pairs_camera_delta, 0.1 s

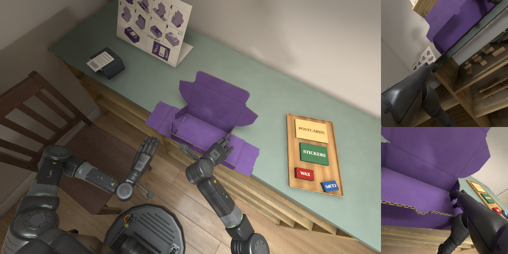R 95 115 828, 0 22 98, 74 -66 15, 96, tips 5 -32 109, 21 129 107, 4 131 108, -13 108 121, -31 125 83. L -184 131 907, 18 -28 94, -37 87 33, 96, tips 15 36 106, 21 -130 107, 4 -130 108, -13 -131 105, -31 -125 83. Base. Camera 1602, 5 -40 -91

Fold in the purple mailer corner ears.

R: position x=-1 y=+3 z=+4 rotation rx=-0.8 ry=-0.9 rz=+0.6 index index_x=-1 index_y=+0 index_z=+0 middle middle_x=+0 middle_y=+0 middle_z=+0 ring ring_x=-2 ring_y=-18 ring_z=+4 little little_x=+0 little_y=+0 little_z=+0 | L: position x=+0 y=+0 z=+0 thumb thumb_x=+0 thumb_y=+0 thumb_z=+0 index index_x=+0 index_y=+0 index_z=+1 ring ring_x=+0 ring_y=+0 ring_z=+0 little little_x=+0 little_y=+0 little_z=+1 | base forward=+0 left=+0 turn_left=+0.0
